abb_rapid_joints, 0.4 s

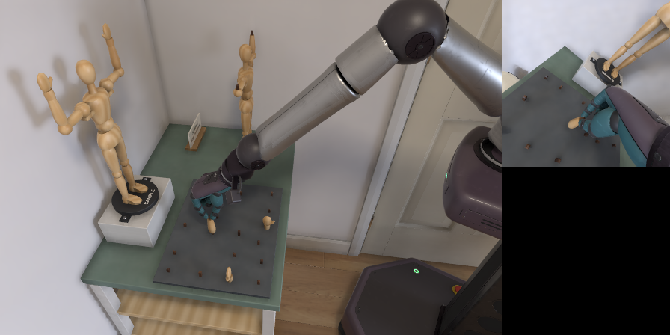R joints -37 60 -7 76 -11 7 22, 614 361 86, 0 0 -100, 91 41 0, 0, tips 15 39 125, 16 56 126, 7 44 69, -9 40 61, -21 39 56. Torso joints 680. Camera 218 763 745, 41 -62 -67, -84 -55 -1
MoveAbsJ [-37.4,60.5,-6.6,76.4,-10.8,6.8,22.3], vmax, fine, tool0;
g_MoveTo 0.0;
Set_thumb [15.1,39.0,124.8];
Set_index [16.0,56.1,125.7];
Set_middle [6.7,43.9,69.4];
Set_ring [-9.5,40.1,61.5];
Set_little [-21.1,39.4,55.8];
Set_torso [680.0];

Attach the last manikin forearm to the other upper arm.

MoveAbsJ [-36.8,56.7,-5.7,77.2,-11.0,9.7,21.3], vmax, fine, tool0;
Set_thumb [15.9,46.3,122.8];
Set_index [17.0,49.0,123.5];
Set_middle [6.7,43.9,66.3];
Set_ring [-10.5,41.1,59.5];
Set_little [-21.1,40.4,53.8];
